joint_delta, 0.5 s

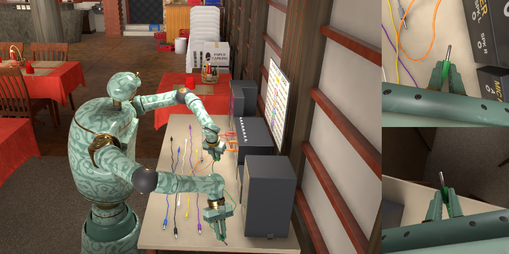R joints 113 50 -121 88 -130 87 -101, 584 -412 61, 16 -35 -92, -89 -46 1, 13. L joints 118 7 -117 79 -117 102 -79, 576 88 120, 17 34 -93, 90 -44 0, 13. Torso joints 248. Base. Camera 508 -1413 1013, -4 90 -43, 100 4 0

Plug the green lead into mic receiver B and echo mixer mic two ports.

R500415520600483476477487 L568556514605506449351487 B500500500
